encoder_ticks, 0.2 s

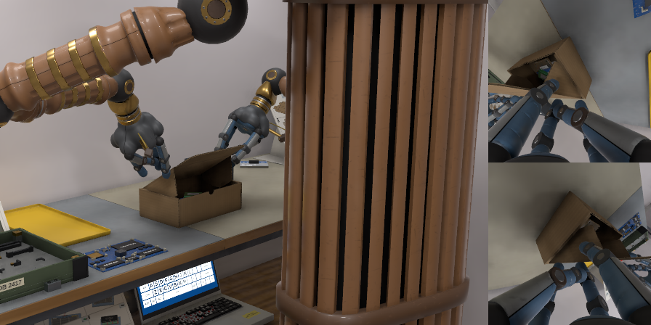R joints 48 44 -65 87 79 -92 -69, 695 -145 928, -8 64 -77, -10 76 64, 0, tips 0 26 161, 31 6 189, -1 30 188, -32 3 190. L joints 67 69 -106 127 60 -58 8, 593 137 953, 30 -44 -85, -49 69 -53, 0, tips 0 -24 163, 32 -7 189, -1 -31 189, -32 -4 190. Torso joints 400. Base. Camera -1118 915 1412, 83 -51 -23, -52 -85 1
2589,2552,1306,3043,2952,1001,1262,0,0,26,161,31,6,189,-1,30,188,-32,3,190,2813,2835,847,3487,2732,1383,2141,0,0,-24,163,32,-7,189,-1,-31,189,-32,-4,190,400,0,0,2048

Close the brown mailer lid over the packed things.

2578,2563,1307,3024,2964,991,1235,0,0,27,160,28,8,188,0,19,184,-33,3,190,2755,2869,902,3558,2726,1205,2394,0,0,-26,162,33,-6,190,-1,-33,189,-32,-4,190,400,0,0,2048
